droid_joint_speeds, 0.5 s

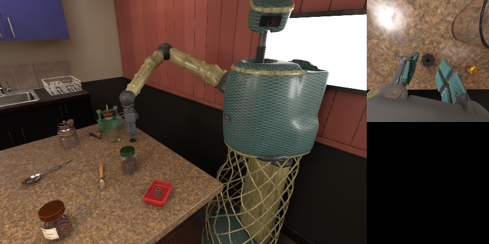R joints 124 49 39 111 104 61 42, 691 -308 62, 0 0 -100, 11 -99 0, 52. Torso joints 806. Base. Camera 730 838 637, -29 -86 -41, -95 32 0

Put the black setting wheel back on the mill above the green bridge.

[-0.03, -0.01, 0.00, -0.01, -0.02, -0.02, -0.09, 0.54, 0.000, 0.000, 0.000, 0.000]
